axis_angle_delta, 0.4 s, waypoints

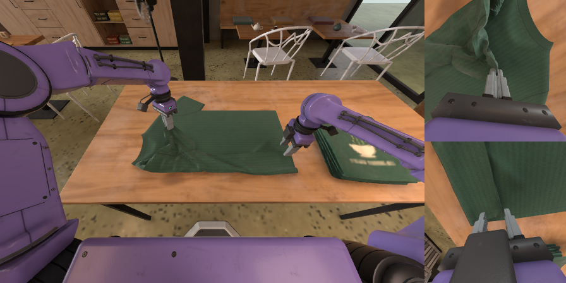R 433 -299 63, 0 2 -100, 100 -1 0, 40. L 533 184 85, -19 0 -98, 66 74 -13, 2. Base. Head 0 54. Camera 123 0 541, 58 0 -81, 0 -100 0

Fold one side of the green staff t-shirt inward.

right position: 0.1 -1.5 -0.9; rotation: -1.00 0.00 -0.07 0.5
left position: 0.0 0.0 0.0; rotation: 0.25 -0.40 0.88 0.1; gripper: 0.1
base: 0.0 0.0 0.0
